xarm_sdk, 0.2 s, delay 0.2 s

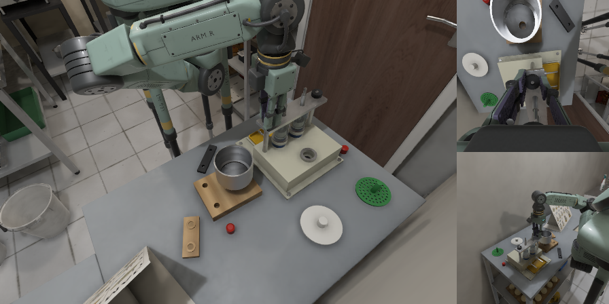R 530 32 195, 0 0 -100, -100 6 0, 25. Base. Camera 868 -249 609, -56 27 -78, 50 86 -6
arm.set_servo_cartesian([530.5, 31.6, 195.1, 179.9, 0.0, -93.5])
arm.set_gripper_position(178)
base.move(0.0, 0.0, 0.0)

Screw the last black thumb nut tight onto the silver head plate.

arm.set_servo_cartesian([530.5, 31.6, 195.1, 179.8, 0.0, -93.4])
arm.set_gripper_position(284)
base.move(-0.1, -0.1, 0.0)
